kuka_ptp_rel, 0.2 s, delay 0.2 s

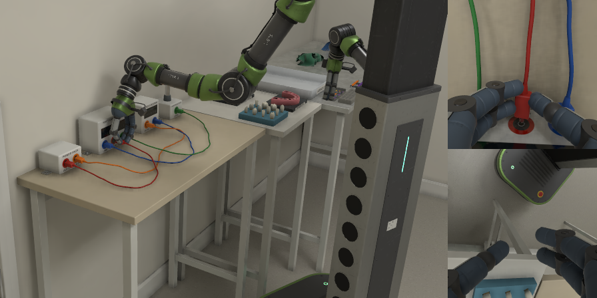R joints 3 -18 136 -11 -98 -139, 334 -212 124, -15 29 -94, -69 65 31, 27, tips 0 -22 146, 12 22 147, -12 21 147. L joints 32 22 74 -39 -87 -100, 503 566 41, 3 2 -100, -38 92 0, 7, tips 0 14 143, 12 -7 146, -12 -13 146. Torso joints 706. Base. Camera -1089 1409 769, 72 -57 -39, -60 -79 5

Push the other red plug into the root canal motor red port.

R: PTP_REL {A1 -0.04, A2 0.08, A3 -0.07, A4 -0.02, A5 -0.03, A6 0.03}
L: PTP_REL {A1 0.08, A2 0.13, A3 -0.23, A4 0.20, A5 0.78, A6 -0.08}
L: GRIP(0.0)
